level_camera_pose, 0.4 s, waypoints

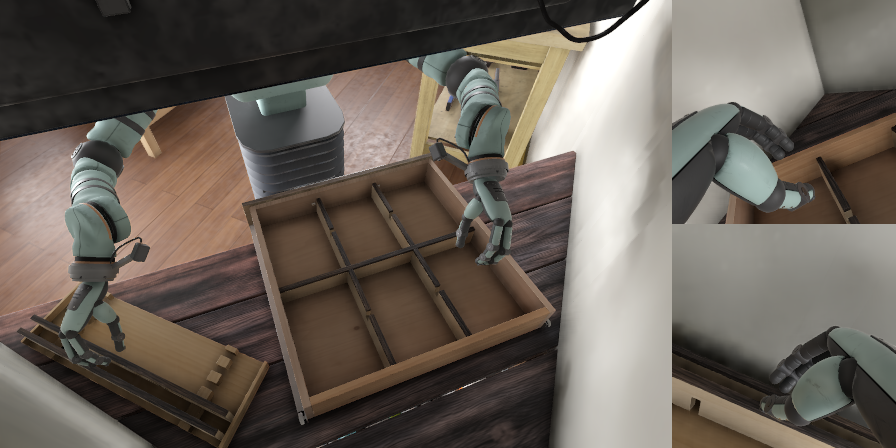R -371 546 210, 30 87 -39, -47 -22 -85, 14, tips 12 26 105, 17 52 105, 3 53 106. L 205 481 346, -32 86 -40, -43 24 87, 36, tips 12 -15 105, 18 -64 105, 4 -64 105. Base. Camera 1452, -3 76 65, 100 3 0
R407637303530587461453478415014t500500500i500500500m500500500 L551620336468586460457524587036t500500500i500500500m500500500 B500500500

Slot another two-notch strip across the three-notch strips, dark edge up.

R408645304526584452454467418013 Li500501500
